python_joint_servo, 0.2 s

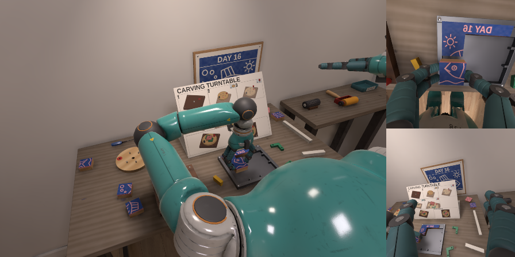R joints -3 88 105 141 -81 85 -33, 337 -323 1217, 94 15 -31, 10 -98 -17, 126, tips 0 -75 146, 12 74 147, -12 74 147. L joints 112 37 -64 117 -88 99 14, 367 -20 889, 1 -1 -100, -1 -100 1, 44, tips 0 34 145, 12 -27 147, -12 -27 147. Torso joints 376. Base. Camera -111 316 1471, 76 -26 -59, -35 -94 -4
right.servo_j([-0.045, 1.537, 1.829, 2.469, -1.416, 1.476, -0.577])
right.gripper.move(0.126)
right.move_thumb(0.000, -0.075, 0.146)
right.move_index(0.012, 0.074, 0.147)
right.move_middle(-0.012, 0.074, 0.147)
left.servo_j([1.946, 0.638, -1.113, 2.041, -1.529, 1.721, 0.243])
left.gripper.move(0.044)
left.move_thumb(0.000, 0.034, 0.145)
left.move_index(0.012, -0.027, 0.147)
left.move_middle(-0.012, -0.027, 0.147)
torso.move(0.376)
base.move(0.000, 0.000, 0.000)

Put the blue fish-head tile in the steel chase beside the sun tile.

right.servo_j([-0.045, 1.535, 1.827, 2.470, -1.416, 1.473, -0.577])
left.servo_j([1.975, 0.626, -1.156, 2.025, -1.520, 1.693, 0.248])
left.gripper.move(0.029)
left.move_thumb(0.000, 0.028, 0.144)
left.move_index(0.012, -0.023, 0.146)
left.move_middle(-0.012, -0.023, 0.146)
